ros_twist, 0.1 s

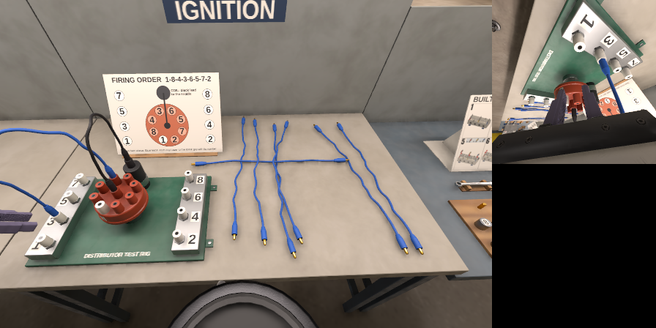R 512 491 174, 41 -40 -82, 67 74 -2, 28. Base. Head -2 47. Camera 249 -2 633, 68 -2 -73, -3 -100 0

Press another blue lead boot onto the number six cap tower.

twist: {linear: {x: 0.008, y: -0.266, z: 0.028}, angular: {x: 0.63, y: 0.48, z: -0.54}}
gripper: {position: 0.028}
cmd_vel: {linear: {x: 0.000, y: 0.000}, angular: {z: 0.00}}
head: {pan: 0.00, tilt: 0.00}
